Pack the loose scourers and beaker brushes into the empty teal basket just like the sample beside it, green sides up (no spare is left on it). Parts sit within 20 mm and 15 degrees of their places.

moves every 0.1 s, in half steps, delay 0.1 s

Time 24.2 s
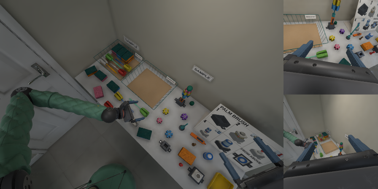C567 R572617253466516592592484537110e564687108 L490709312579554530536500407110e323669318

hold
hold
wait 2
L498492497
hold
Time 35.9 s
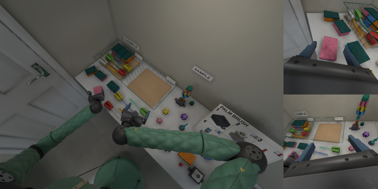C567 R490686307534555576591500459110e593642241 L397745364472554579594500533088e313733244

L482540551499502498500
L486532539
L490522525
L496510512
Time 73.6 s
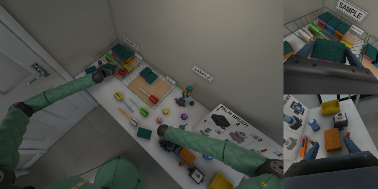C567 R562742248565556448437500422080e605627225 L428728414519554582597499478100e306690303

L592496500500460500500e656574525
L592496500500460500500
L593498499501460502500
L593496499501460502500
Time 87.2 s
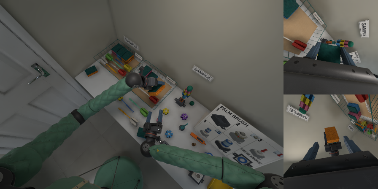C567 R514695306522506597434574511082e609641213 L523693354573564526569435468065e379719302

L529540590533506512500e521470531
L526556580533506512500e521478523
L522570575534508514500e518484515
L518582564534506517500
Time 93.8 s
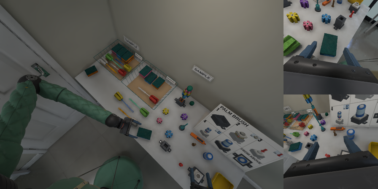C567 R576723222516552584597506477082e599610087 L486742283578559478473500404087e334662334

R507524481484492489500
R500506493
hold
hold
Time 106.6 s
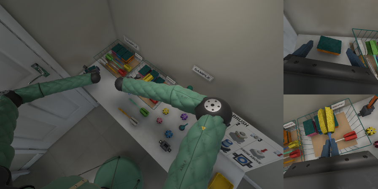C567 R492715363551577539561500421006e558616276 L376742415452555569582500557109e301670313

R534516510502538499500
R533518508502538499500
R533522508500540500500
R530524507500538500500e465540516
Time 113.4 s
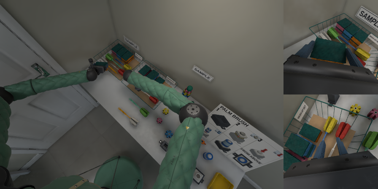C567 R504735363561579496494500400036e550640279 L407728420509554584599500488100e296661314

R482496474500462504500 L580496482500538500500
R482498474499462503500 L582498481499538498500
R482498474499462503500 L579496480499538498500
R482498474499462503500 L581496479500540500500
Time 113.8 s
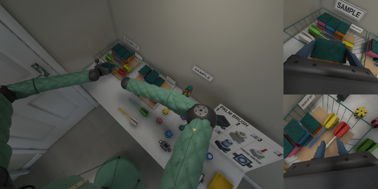C567 R500736357557581513523500403036e556635276 L424728416532554578592500461100e299661316

R481498472499462503500 L578494478500540500500
R480498470498462504500 L578494478500538500500
R481498472498462504500 L578496478500538500500
R479496473499462503500e514488492 L579498475500540500500
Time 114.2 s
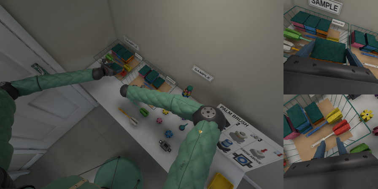C567 R496736352550582528550500413036e561631273 L441728412553554565577500437100e305658321

R478496471499460503500e514486492 L580498474500540500500
R480498470497462502500e514486492 L577496477500538500500
R481500472497466502500 L568498477498534501500
R481496476499468503500 L562496479498532501500
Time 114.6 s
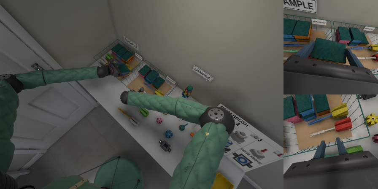C567 R491736346539583540572499431036e566627270 L458729408569554548556500417100e314650329

R484496477499470503500 L559496478500530500500
R484498474498470501500 L557496479500530500500
R483498475498470501500 L557498479499530503500
R480498475497468502500 L563496480499532503500
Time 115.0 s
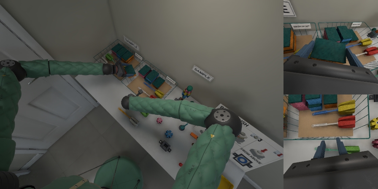C567 R487736341527584547587499451036e570624267 L472728404579554529534500406100e335627342

R478498471497464502500 L572494475501536502500
R479498469498462501500 L572496472501538502500e644446529
R477498467498460501500e504498495 L574498471498540501500e632476520
R477498467497460502500e507480496 L572498472498540501500e617506515
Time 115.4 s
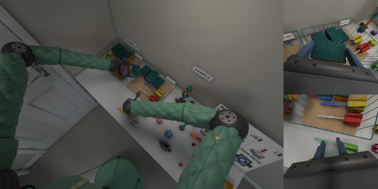C567 R483736336515585550596500472036e572621266 L485728400584554510512501401100e354615347

R477498467497460502500 L572498472500540500500e604524509
R476496468497460499500e503484498 L572498472501538502500e599538505
R476502465497460499500e502484499 L572500472500538500500e594554501
R478500464496460500500 L570498473500538500500e592562498
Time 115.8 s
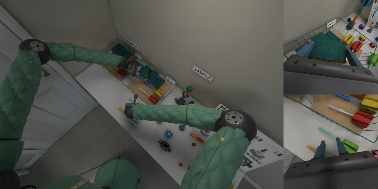C567 R478736330500586551600499501036e574617264 L500728395583555485482500402100e373615349

R479498466496462500500e506488494 L569496475500538500500e592570493
R478502464497462499500e515512486 L570500473500538500500e598580487
R479502466498462501500e509504492 L569502475500538500500e601590481
R478502464498460501500e497486502 L567510476502538499500
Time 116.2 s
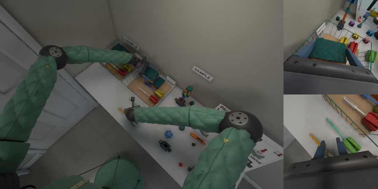C567 R473737323486587546596499529036e576615262 L515728390575555463455500411100e388625348

R479502466497460499500e503494498 L559522478502536499500
R479508466496462498500e497498502 L541540482500528500500
R479510466497462499500e492494507 L524556485500516500500
R480516468497460499500e496502505 L506558491500506500500
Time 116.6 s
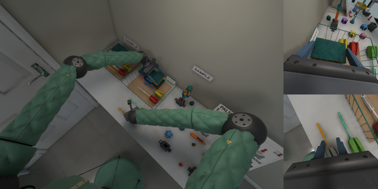C567 R469738317474588539583500556036e577613262 L527734386563555445434500425100e409639343

R483514475497462499500e497510502 L501536497502502499514
R488518480497474499500e496514505 L495526496500500500506
Re492504507 L497512495500500500500
hold
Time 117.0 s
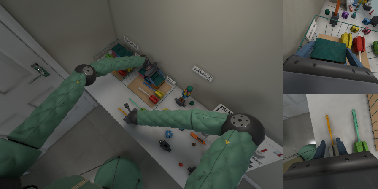C567 R466742311466589530567500575036e578616261 L528745385561554442431500427106e416649339

hold
hold
hold
hold
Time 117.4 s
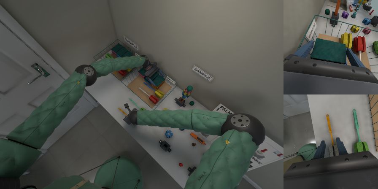C567 R466742311466589530566501575036e578616261 L528744386561554442431500427106e416649339

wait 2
R498498497
R496500498
hold
R498498497
hold
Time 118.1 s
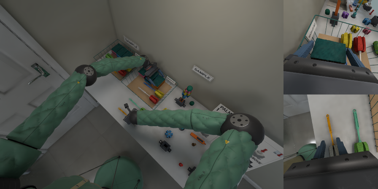C567 R465742311466589530566501575036e578616261 L528744386561554442431500427106e416649339

hold
R492524502 L498472497
R486552508 L496446500
R483562510 L489428509
R484558512502500499500 L483424510
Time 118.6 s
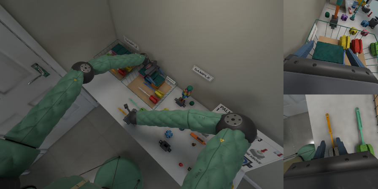C567 R464749313466589529566501575036e576620263 L528737386561554443431500427106e414644341

R488548507e480550512 L482422513
R490534503e483536510 L485432509
R496516500e488518507 L490460503
hold
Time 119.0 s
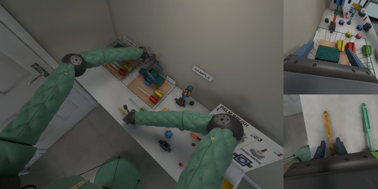C567 R461759315466589530566500575036e573630265 L525723389561555443431500427106e407634344

hold
R501498497500500500464
hold
hold
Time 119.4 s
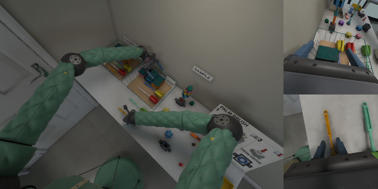C567 R461759315466589530566500575034e573631265 L525723389561554443431500427106e406632344

hold
hold
hold
R499494498
R499474498
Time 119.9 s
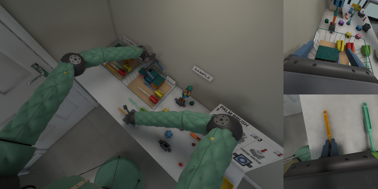C567 R461759315466589530566500575006e573631265 L525723389561554443431500427106e406632344

R501452497
R500436496
R498434497
R498454497
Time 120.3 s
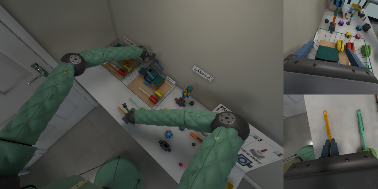C567 R461749315466589530566500575006e573624265 L525723389561554442431500427106e406632344

hold
hold
hold
hold
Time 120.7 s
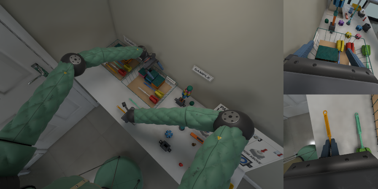C567 R461745315466589530566500575006e573619265 L525723389561554442431500427106e406633344

hold
hold
L497496495
hold
hold
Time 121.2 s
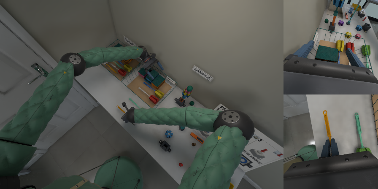C567 R461745315466589530566500575006e573619265 L524723389561554442431500427106e406632345

hold
R505486504495516496500 L469498495501486502500
R508476514493530492500 L439498493501472502500e417480518
R505472516492536491500 L416494493502464499500e389470518
R504472514489538490500 L414494489500462500500
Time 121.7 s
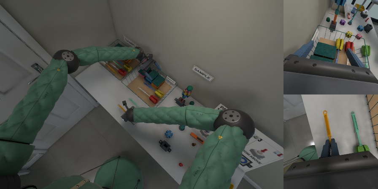C567 R462743317471591531574500568006e573618266 L519723389566555449439500421106e395628347

R509470515490538492500 L412496490500460500500
R512470516489538493500 L415498491500460500500
R514472515490538495500 L415498491501462502500
R512470516490538495500e490496511 L415496491499462503500e405490490
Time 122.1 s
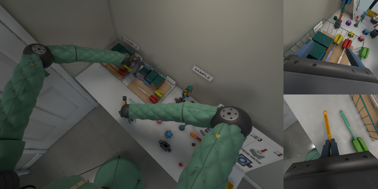C567 R464737320485594530590500545006e570615268 L501723387578555470464501407106e367621349

R508472514491538496500e487498510 L417496490500462500500e409496485
R508472514489538497500 L414496489500462500500
R508472514490536499500 L409500490499462503500
R509470515490538499500 L410496491499460503500
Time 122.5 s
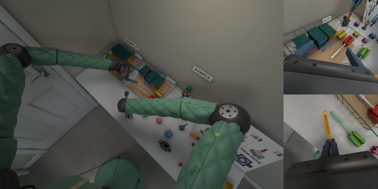C567 R466732324496597525598500518006e568612269 L482723385583556493492500400106e343617345

R509470515492540498500 L412496490500462500500
R510470517492540498500 L410496491500462500500
R508472516493538500500 L410498491500462500500
R510472520494538501500 L409498490500460500500
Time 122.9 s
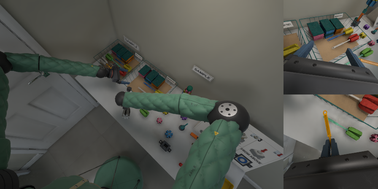C567 R467726328503598519599499489006e566611270 L463723384581556517520500402106e321619337

R510476520495538503500e488504507 L411498489501462502500
R508476521495538503500 L412498490501462502500
R508476521497538502500 L412500490500462500500
R510476524496540500500 L409500490500460500500
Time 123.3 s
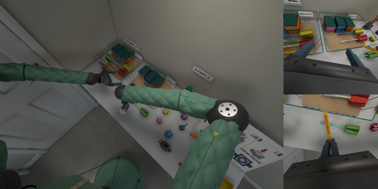C567 R469721332505599513592500462006e565610271 L443724382572557539547501412106e302624327

R511482526498540501500 L418510489498464501500
R509482527500540500500 L432514492498470501500
R510486529500538500500e483506515 L463510497500482500500
R512488530500538500500e479506515 L489502497e501512497
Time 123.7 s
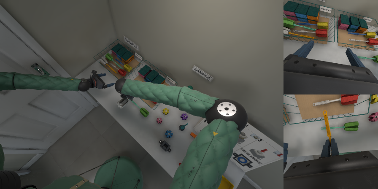C567 R471717338508599509577500437006e564610272 L426725381560558556568500427106e289629317

R513490529502540499500
R512496528503540498500
R510492531503538498500
R510496529502538496500
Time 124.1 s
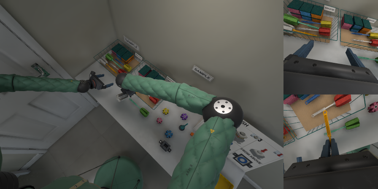C567 R473716345511599507556500417006e562610274 L424726381558557558571500429106e288631316

R510502529503538493500e465514524
R512506528503538493500e464514522
R512510528503538493500e466516521
R511512526503538493500
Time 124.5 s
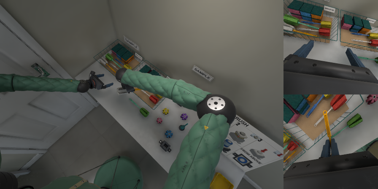C567 R475716352517599505530500405006e557610277 L424726381558557558571500429106e288630316

R511508526502538492500
R510518520501538490500
R510520517501538490500
R509520515501538490500e455526525
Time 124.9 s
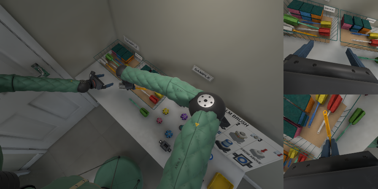C567 R478720358523597500502500400006e551614280 L424726381558557558571500429106e288631316

R508522514500538488500
R508522514498538489500
R508526509498536489500
R507524508497536488500
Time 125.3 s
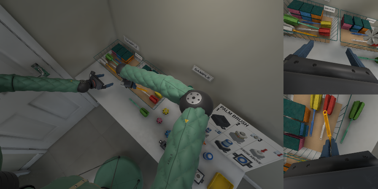C567 R479726362529595492474500403006e544618284 L424726381558557558571500429106e288631316

R504524507495536489500
R506526506494538490500e444544520
R505526504494538490500
R505528504494534490500
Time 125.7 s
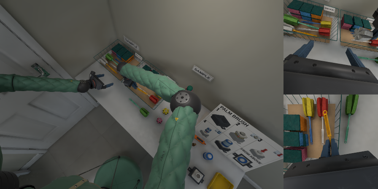C567 R481732364533592480448500414006e536625287 L424726381558557558571500429106e288630316

R505550509495526491500
R508570516497516495500
R507580515e435578509
R505574509502502499500e442566505
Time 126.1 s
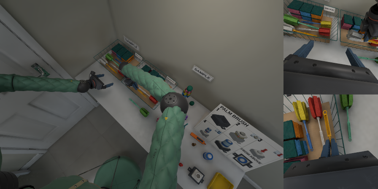C567 R481743367533589469432500427006e527636289 L424726381558557558571500429106e288630316

R502558503
R502542499503500501514
R501520497501498502511
hold
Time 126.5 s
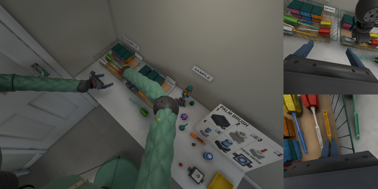C567 R482756368533589469431500427006e521645289 L424726381558557558571500429106e288630316

R501498497500500500500
hold
hold
hold
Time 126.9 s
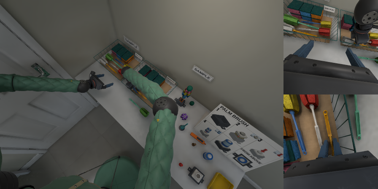C567 R482757368533589469432500427017e521646289 L424726381558557558571500429106e288630316

hold
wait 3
R502494496
L502498499
hold
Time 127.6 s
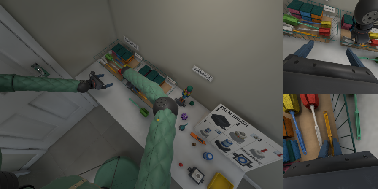C567 R482757368533589469432500427017e521646289 L424726381558557558571500429106e288630316

L502496496
hold
R502492496
R502462496
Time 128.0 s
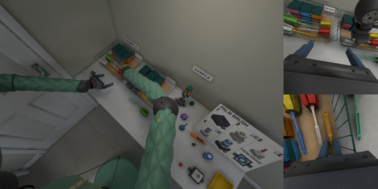C567 R482757368533589469432500427017e521646289 L425726381558557558571500429106e288630316

R501430495e505466504
R501408483e519448505 L501496497
R499408461501502502519e541444494
R501440429505502504500e562458483
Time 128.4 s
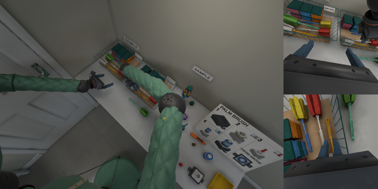C567 R482743366533589469432500427017e527636289 L425726381558557558570500429106e288630316

R501472401507504508500e578474471
R501496387508504509500e580488466
R498504393506504510500e564498470
R497516410505504509500e547512474
